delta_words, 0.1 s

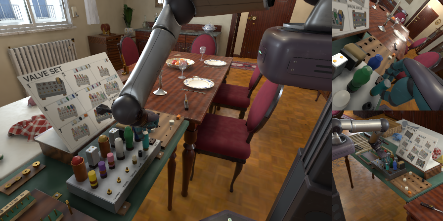R -72 419 568, 4 98 17, 26 -18 95, 25, tips 15 27 124, 24 68 126, 6 67 125, -10 43 56, -22 42 50. Base. Camera 558, 1 49 87, 100 -2 0

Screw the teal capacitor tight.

R right 3 near 2 ccw 34 open 2t500499500i500501500m500500500r500498502l500499502
